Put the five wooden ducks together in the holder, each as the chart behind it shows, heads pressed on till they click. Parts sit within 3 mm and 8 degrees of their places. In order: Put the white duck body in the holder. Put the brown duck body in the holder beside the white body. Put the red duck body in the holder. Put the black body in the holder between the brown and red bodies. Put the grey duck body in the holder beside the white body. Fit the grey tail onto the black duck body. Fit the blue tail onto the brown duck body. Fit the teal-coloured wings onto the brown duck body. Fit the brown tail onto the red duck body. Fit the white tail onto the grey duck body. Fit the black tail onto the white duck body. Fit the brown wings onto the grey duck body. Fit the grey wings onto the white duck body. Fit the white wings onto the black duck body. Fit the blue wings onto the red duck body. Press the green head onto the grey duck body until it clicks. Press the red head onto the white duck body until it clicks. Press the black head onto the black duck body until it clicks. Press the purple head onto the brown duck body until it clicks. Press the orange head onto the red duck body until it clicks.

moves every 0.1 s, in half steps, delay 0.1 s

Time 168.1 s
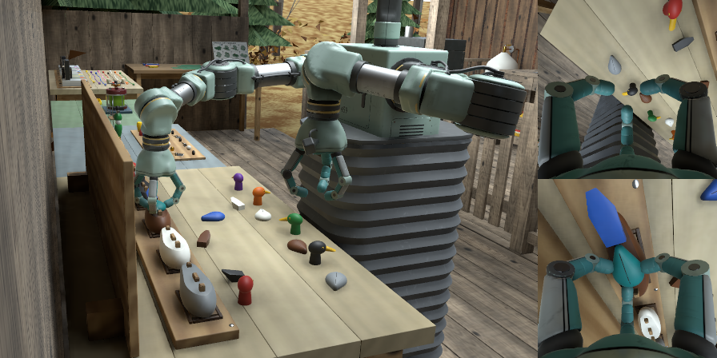C516 R439610560497600502590504456037t500472633i524513632m479512631e471540622 L528579501500600500402500480039t500528632i523486632m476486633e591529471

Rt500499500i500500501m499500500
Rt500498500i502501500m498501500
Rt500497499i503502500m497502500
Rt500496499i503502501m497502500
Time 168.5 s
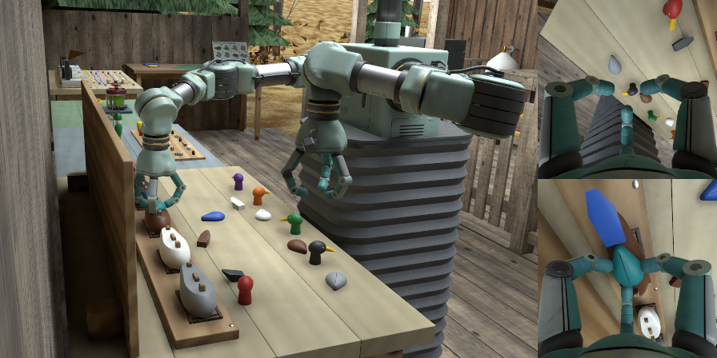C516 R439610560497600502590503456040t500470633i526513632m477512631e471539622 L528579501500600500402500480039t500528632i523486632m476486633e591529471

R502498504m497502500
R502488504t500498500
R504476504i500500499
R502458504t500501500m499501501
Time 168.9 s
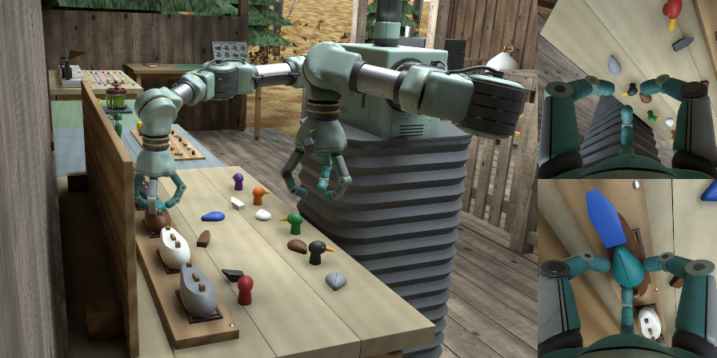C516 R439610560497600503590504456047t500467632i528515633m474514631e471540622 L528579501500600500402500480039t500528632i523486632m476486633e591529471

R504448504t500505500i496499499m502499501
R506450502500502500500t500504500i496499499m503499500
R512458500t500510496i487494494m513493494
R522468494498506500500t500499500i498499499m502499499
